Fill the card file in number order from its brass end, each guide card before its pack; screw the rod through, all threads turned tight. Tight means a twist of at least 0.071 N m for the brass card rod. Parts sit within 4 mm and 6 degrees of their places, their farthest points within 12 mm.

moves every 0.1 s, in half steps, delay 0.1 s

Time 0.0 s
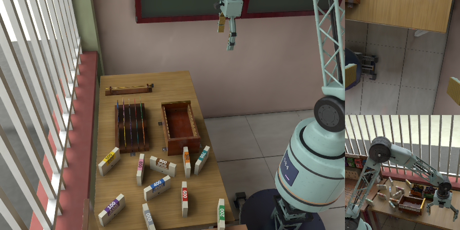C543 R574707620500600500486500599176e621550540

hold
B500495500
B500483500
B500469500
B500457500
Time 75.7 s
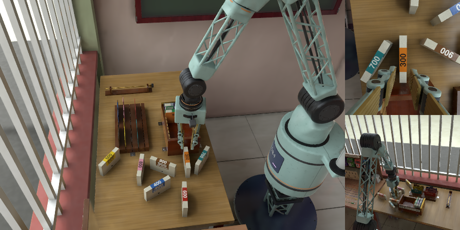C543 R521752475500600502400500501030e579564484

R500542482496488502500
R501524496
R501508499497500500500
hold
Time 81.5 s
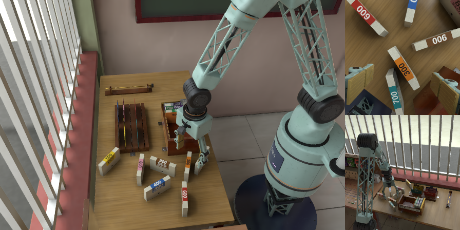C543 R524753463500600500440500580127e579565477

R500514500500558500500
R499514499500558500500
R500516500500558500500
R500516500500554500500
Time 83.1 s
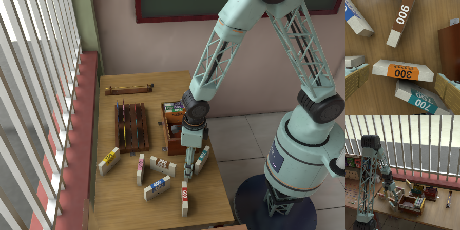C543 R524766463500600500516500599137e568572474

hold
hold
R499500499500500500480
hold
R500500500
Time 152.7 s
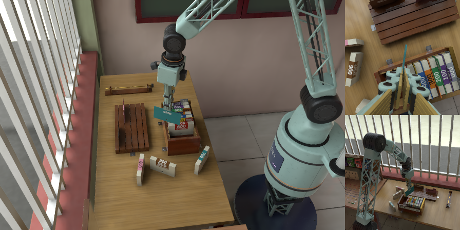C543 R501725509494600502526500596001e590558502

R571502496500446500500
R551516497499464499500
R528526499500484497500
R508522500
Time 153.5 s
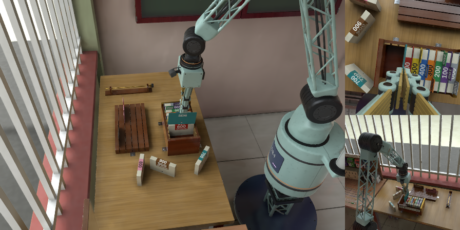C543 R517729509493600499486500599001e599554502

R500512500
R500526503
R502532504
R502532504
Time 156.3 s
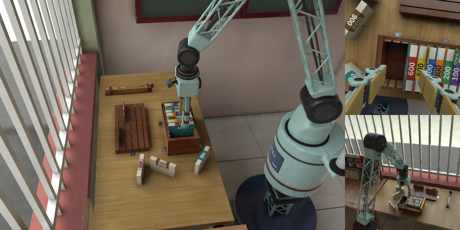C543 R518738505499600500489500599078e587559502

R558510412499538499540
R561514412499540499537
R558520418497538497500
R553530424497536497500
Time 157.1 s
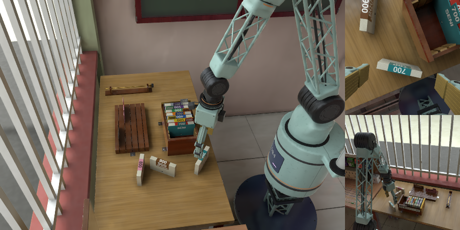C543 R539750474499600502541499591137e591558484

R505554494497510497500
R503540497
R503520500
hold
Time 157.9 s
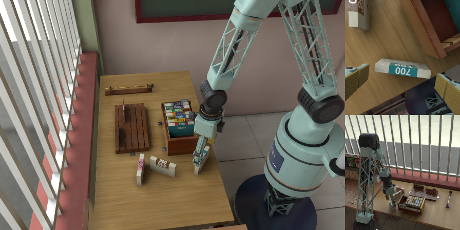C543 R541761472500600500547500588137e579565480

R500512500
R500524500
R500528500
R500524500
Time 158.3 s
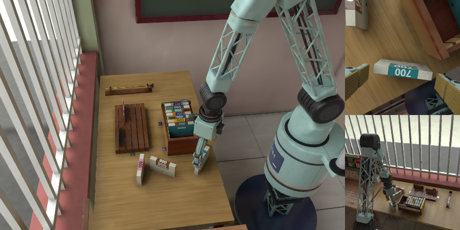C543 R540764472500600500547499588137e576567480

R500514500
hold
R503498500
hold
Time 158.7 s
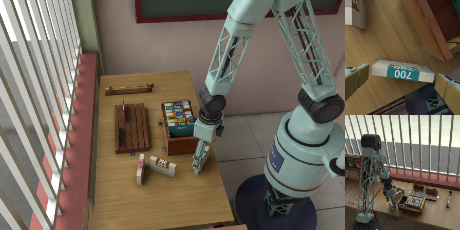C543 R541767472500600500547500588137e572569479

hold
hold
R500500500500500500481
hold
hold
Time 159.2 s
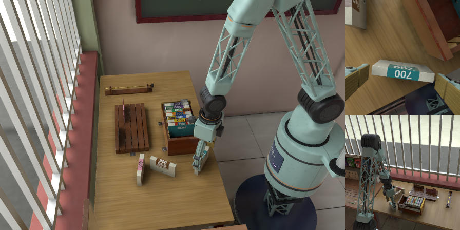C543 R541767472500600500547500588136e572569479

hold
hold
hold
R500492500
R499474501
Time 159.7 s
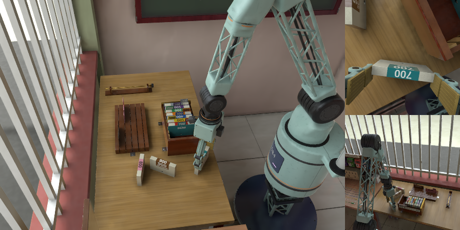C543 R541767472500600500547500588120e572569479

R497450503
R496428504
R493412507499508501500
R488406513499524501500
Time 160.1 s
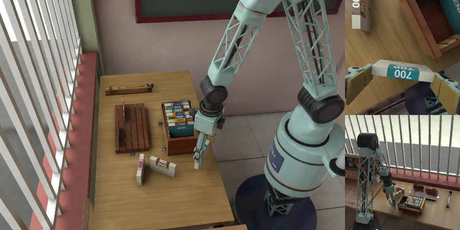C543 R540754473500600500548500588120e583562482

R481410524497540500500
R472418534497550500500
R463436547499554501500
R452456559497556503500
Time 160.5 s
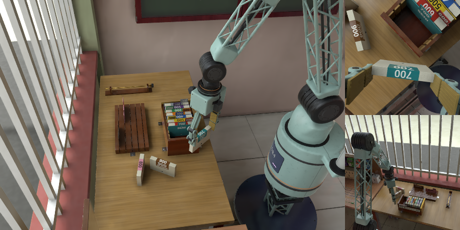C543 R535735479498600498572502569120e601553489

R443478569499556504500
R441496574500556503500
R443512569502552504500
R449524565503546506500
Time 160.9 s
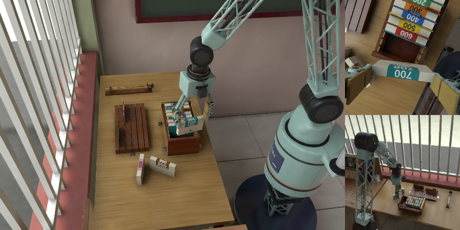C543 R523731494496600497594505533120e601553496

R466530547504532504500
R479534524503516503500
R492526509503506503500
hold
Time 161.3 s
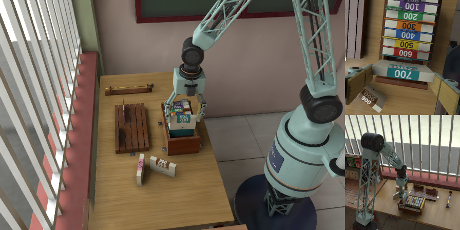C543 R517737502495600498599506513120e592557501

hold
hold
R500502500
hold
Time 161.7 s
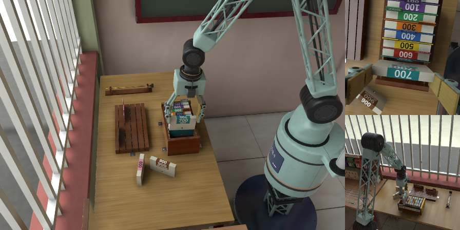C543 R517738502493600499599507513120e591558500

hold
R501500499
hold
R500500500
hold
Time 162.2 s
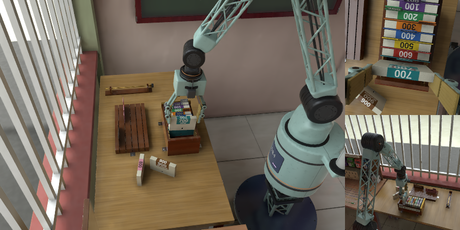C543 R517738502493600499599507513120e591558500

hold
R502514504
R502528507
R502532507
R506528505501500499500
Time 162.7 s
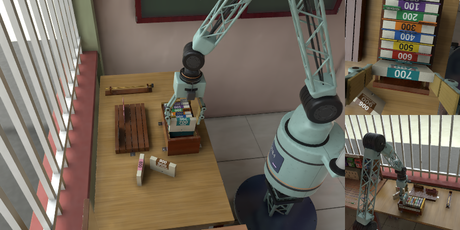C543 R517743503494600499599506513120e588559501

R500524503503500497500
R496524502501500493500
R494524500501500490500
R493528502502500491500
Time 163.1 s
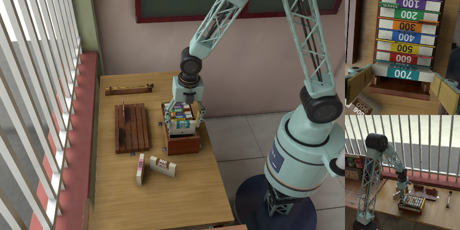C543 R517748504497600500599503513120e582562501

R496530499
R499528499
R500522500500500500500
R501514501
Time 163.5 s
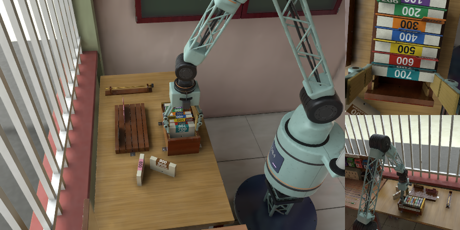C543 R516755504500600501599499513120e574567501

hold
hold
hold
R499502499500500500511
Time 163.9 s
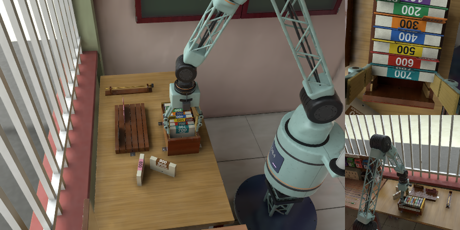C543 R516756504501600500599499513120e573567501

hold
hold
hold
R500498500
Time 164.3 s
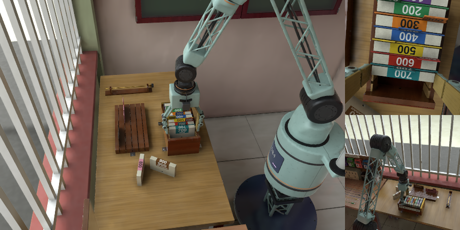C543 R516756504500600500599499513132e572568501

R500494500
R500484500
R500454500
R500430500
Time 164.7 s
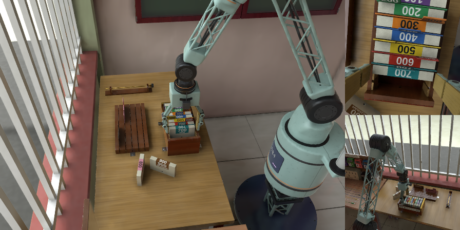C543 R516751504500600500599500513132e577565501

R501448501
R499484501
hold
hold
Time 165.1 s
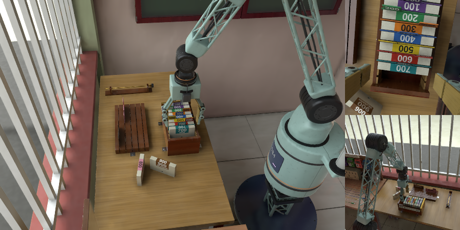C543 R516744504500600500599500513132e582562501

hold
hold
R492486506500500500460
R479472514500500500460
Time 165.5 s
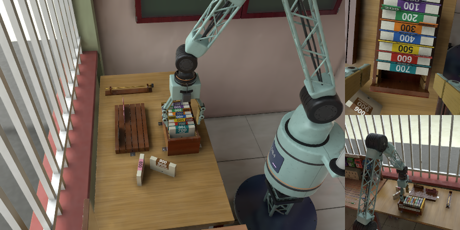C543 R516744504500600500599499513132e582562501

R459472530500500500460
R439484544
R423494555500500500460
R418500558500500500460
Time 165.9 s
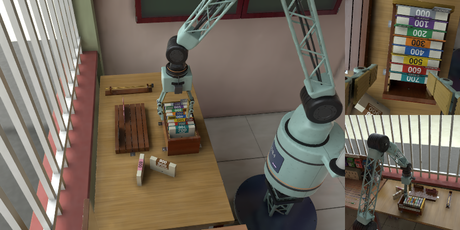C543 R505739512501600500599499513099e581563504

R411506563501500501460
R408512566503500503460
R408512566503500503460
R410512564502500504466
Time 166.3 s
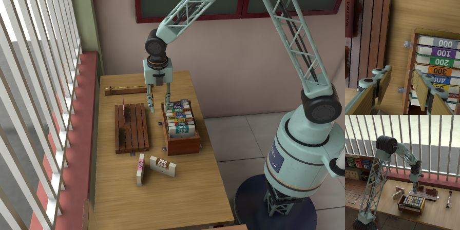C543 R486740525502600499599498513041e569571511

R408512566
R408512566
R407512567
R408514566
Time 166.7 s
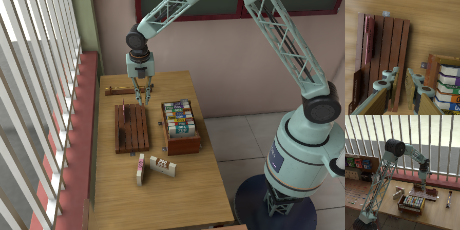C543 R466742540502600499599498514014e556582520

R411516563
R417518559
R425524553
R437532546
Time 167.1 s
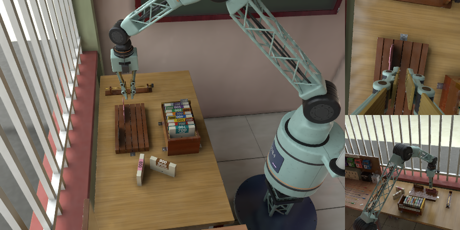C543 R448746553502600499599498514014e543595528

R458538529
R479534514
R493520502
hold
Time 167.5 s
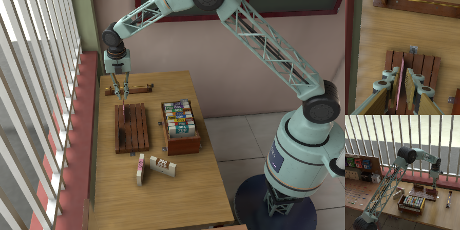C543 R440753559501600499599499513014e535605532

hold
hold
hold
R500500500
R500498500500498500500
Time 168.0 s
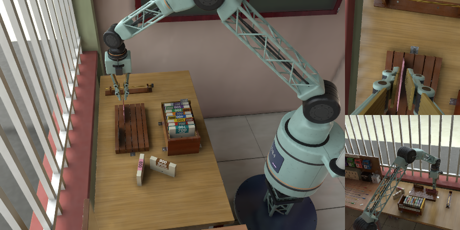C543 R440753558500600500599500513014e536604532

hold
hold
hold
R500512500
R500522500
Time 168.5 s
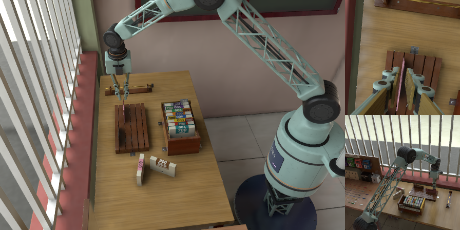C543 R440753559500600500599500514014e536604532

R500528500
R500522500
R500514500
hold
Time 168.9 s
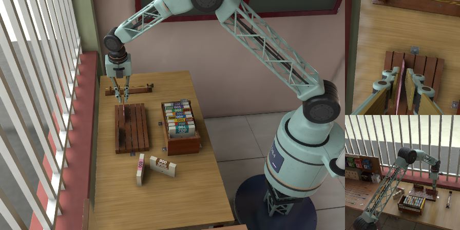C543 R440758559500600500599500514014e534607532

hold
hold
R500500500500500500485
hold
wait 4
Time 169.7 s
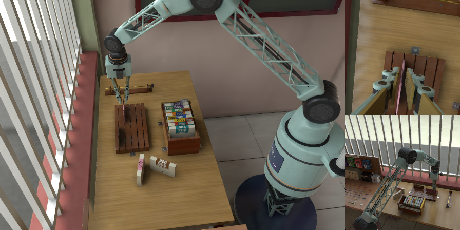C543 R440758559500600500599500514014e534607532

hold
hold
hold
hold
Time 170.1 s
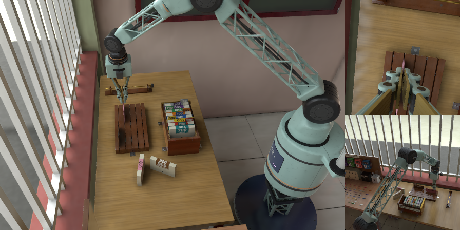C543 R440758559500600500599500514001e534607532

R500496500
R500478500
R500456500
R500426500
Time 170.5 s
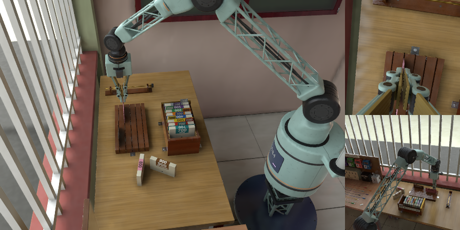C543 R440755559500600500599500514001e535606532

R501406499
R512394489499496499500
R526398477499486499500
R550418456499468499500
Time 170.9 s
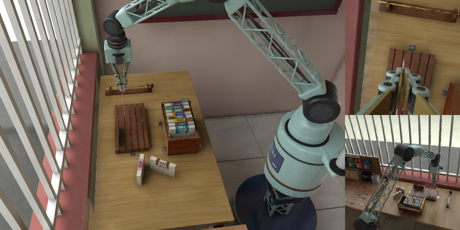C543 R442735557499600500599501517001e542597530

R569442438498450496500
R581468428498440496500
R585482423497438494500
R589488422495438493500
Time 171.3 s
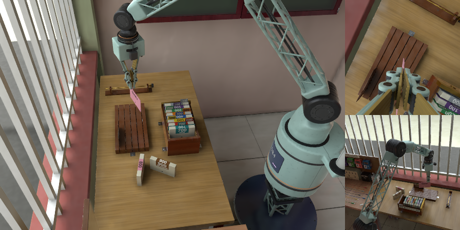C543 R457724543499600500585501553001e556581522

R589488422497438492500
R589488422497436492500
R589488422497436492500
R589488422497438492500
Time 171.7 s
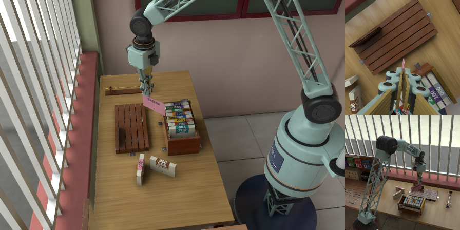C543 R477721526501600500551500586001e570570512

R587490422497438492500
R585496423497440492500
R581506428497444492500
R569524438498454493500
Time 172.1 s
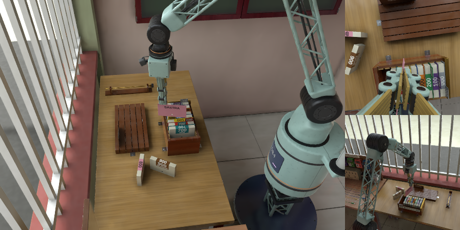C543 R495719510504600501508499600001e583562503

R553540453497466494500
R530548473497482494500
R512542489497492497500
R503526497
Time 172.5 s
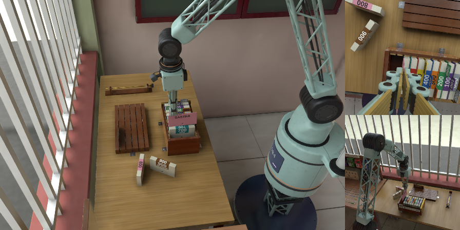C543 R505727501507600502486499599001e585560498

R500508500
hold
hold
R500514503
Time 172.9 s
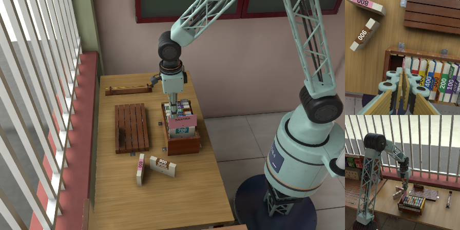C543 R505729501507600501486500599001e583561498

R500528503
R499536504
R500532503
R496530502
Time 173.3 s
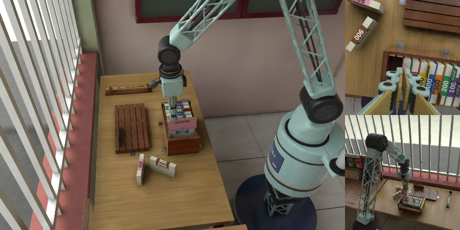C543 R505735502507600501486500599001e580563499

R496528499
R500526500499500504500
R504522501499500507500
R507518501498500509500
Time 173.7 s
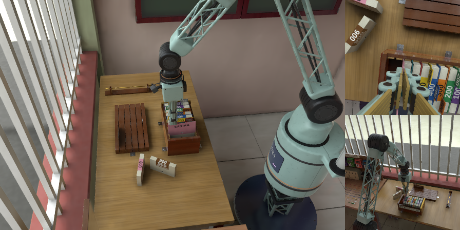C543 R505741502504600501486500599001e576565499

R506524500497500506500
R504528501
R499530501
R497526500
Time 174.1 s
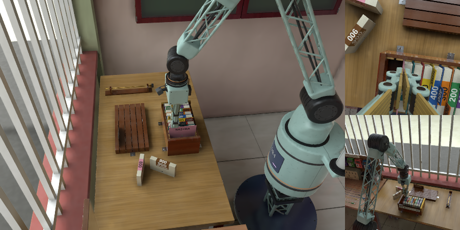C543 R506747502500600499486501599001e574566500

R500514500
hold
R501502501501500501500
hold
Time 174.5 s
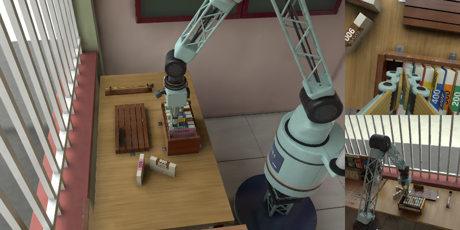C543 R506749502501600500486500599001e573567500

hold
R499498499500500500540
R499498499500500500540
R500496500500500500540
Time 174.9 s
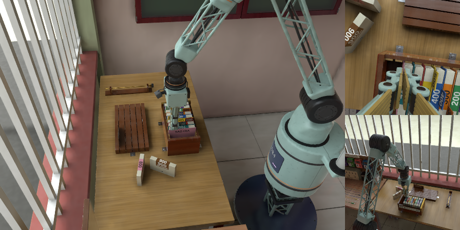C543 R506749502500600500486500599009e573567500

R500494500500500500540
R500482500500500500540
R499468499500500500540
R494448489500502500540
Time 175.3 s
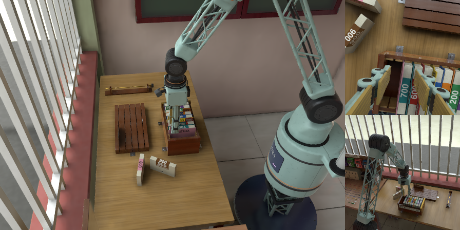C543 R506746502500600500486500599059e574566500

R480438474500502500540
R462462452500504500540
R446496432500508500540
R437526421499510499528
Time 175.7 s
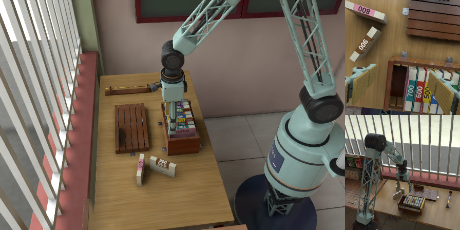C543 R500737495500600500488500599117e580563497

R437538421499510499500
R435546423499510501500
R438548422497512503500
R441546425497510503500
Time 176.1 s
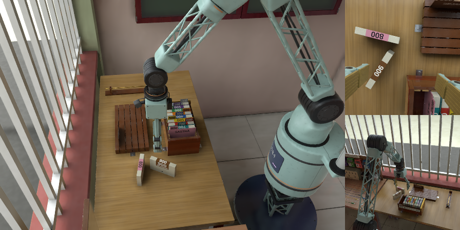C543 R485746475502600501498499600137e563574485

R443548429497510503500
R447548436497508503500
R456548447497506506500
R471542466497504506500
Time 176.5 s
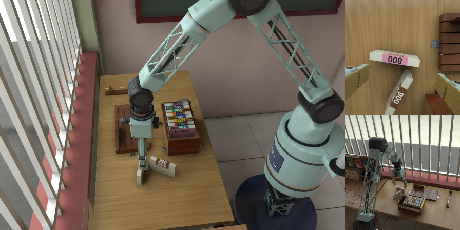C543 R475755463502600501504499600137e554583478

R486534482
R494520495
R499506499
hold
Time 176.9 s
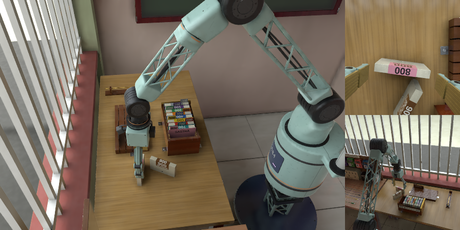C543 R472761459500600501505499600137e549588475

hold
R500514500
R500524500
R499530499
